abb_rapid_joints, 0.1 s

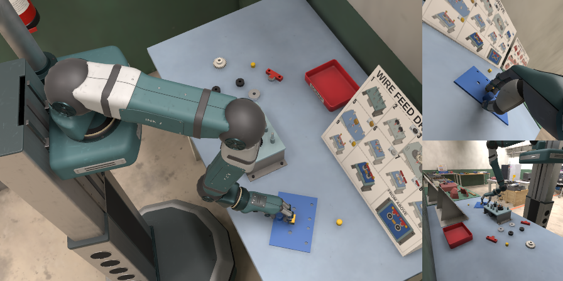R joints 25 92 111 -80 -1, 441 -159 873, 31 -15 -94, 86 -38 34, 25, tips 15 27 124, 24 67 125, 7 67 125. Torso joints 937. Base. Camera 315 -617 2138, -1 51 -86, 98 -18 -12
MoveAbsJ [24.7,91.8,110.8,-79.5,-0.7], vmax, fine, tool0;
g_MoveTo 24.8;
Set_thumb [15.3,26.8,124.3];
Set_index [24.1,66.9,125.0];
Set_middle [6.6,66.5,125.1];
Set_torso [937.1];
Set_base [0.0,0.0,0.0];

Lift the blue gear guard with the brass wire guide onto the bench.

MoveAbsJ [24.6,90.2,112.7,-79.8,-0.7], vmax, fine, tool0;
g_MoveTo 24.3;
Set_thumb [15.2,26.8,124.2];
Set_index [24.1,67.1,125.1];
Set_middle [6.6,66.4,125.1];
